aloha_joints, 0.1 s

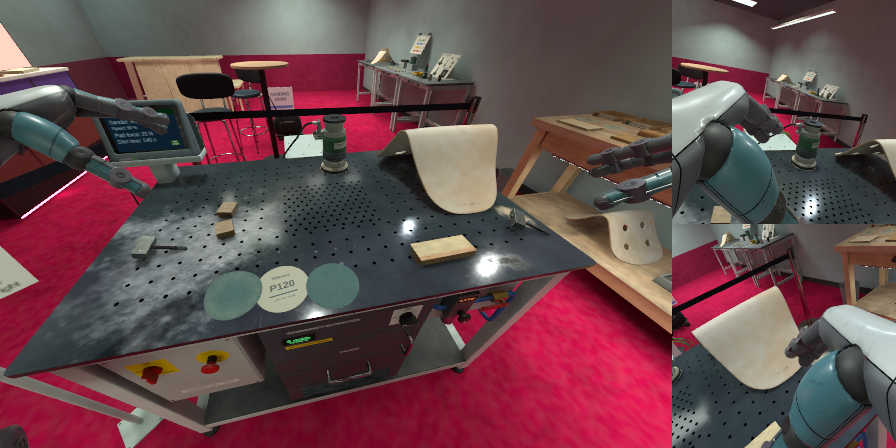R joints 14 58 64 143 -107 89 -95, 481 -458 1171, 54 51 -67, 69 -73 0, 119, tips 21 -14 152, 30 130 154, 6 130 155. L joints 60 36 16 132 72 -81 47, 621 239 1196, 27 -76 -59, -92 -2 -39, 119, tips 21 13 152, 30 -130 154, 6 -130 154. Torso joints 379. Base. Head -8 40. Camera 237 -12 1338, 75 -10 -65, -14 -99 0
[1.053, 0.628, 0.272, 2.307, 1.259, -1.419, 0.813, 1.00, 0.021, 0.013, 0.152, 0.030, -0.130, 0.154, 0.006, -0.130, 0.154, 0.248, 1.006, 1.122, 2.492, -1.861, 1.558, -1.655, 1.00, 0.021, -0.014, 0.152, 0.030, 0.130, 0.154, 0.006, 0.130, 0.155, 0.379, 0.000, 0.000, 0.000, -0.137, 0.705]

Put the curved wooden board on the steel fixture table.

[1.053, 0.628, 0.272, 2.307, 1.259, -1.419, 0.813, 1.00, 0.021, 0.013, 0.152, 0.030, -0.130, 0.154, 0.006, -0.130, 0.154, 0.248, 1.006, 1.122, 2.492, -1.861, 1.558, -1.655, 1.00, 0.021, -0.014, 0.152, 0.030, 0.130, 0.154, 0.006, 0.130, 0.155, 0.379, 0.000, 0.000, 0.000, -0.137, 0.705]
